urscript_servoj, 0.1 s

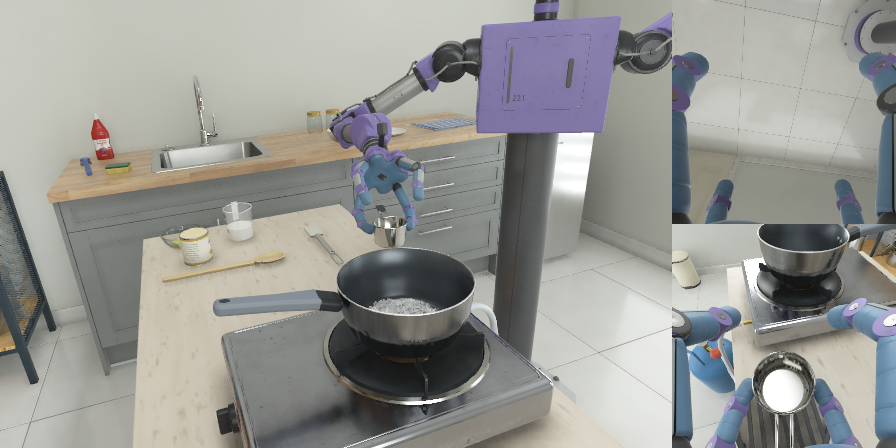R joints -4 59 120 64 -47 156, 645 -350 178, 83 30 -47, -7 -78 -62, 109, tips 0 -73 179, 73 0 179, 3 56 181, -56 -4 181. L joints 4 125 77 -101 126 -145, 432 662 481, 0 0 -100, 0 -100 0, 195, tips 0 110 179, 110 0 179, 0 -110 179, -110 0 179. Camera 1552 -206 531, -89 -26 -38, -26 97 -6
servoj([-0.0744, 1.0269, 2.1007, 1.1169, -0.8152, 2.7287]) # right
rq_move(112) # right
set_thumb([0.000, -0.073, 0.179]) # right
set_index([0.073, 0.000, 0.179]) # right
set_middle([0.003, 0.056, 0.181]) # right
set_ring([-0.056, -0.004, 0.181]) # right
servoj([0.0734, 2.1784, 1.3488, -1.7674, 2.2073, -2.5368]) # left
rq_move(0) # left
set_thumb([0.000, 0.110, 0.179]) # left
set_index([0.110, 0.000, 0.179]) # left
set_middle([0.000, -0.110, 0.179]) # left
set_ring([-0.110, 0.000, 0.179]) # left

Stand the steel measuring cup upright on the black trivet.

servoj([-0.1358, 0.9631, 2.0637, 1.0949, -0.7641, 2.6252]) # right
rq_move(132) # right
set_middle([-0.002, 0.047, 0.179]) # right
set_ring([-0.047, 0.001, 0.179]) # right
servoj([0.0712, 2.1805, 1.3487, -1.7666, 2.2067, -2.5368]) # left
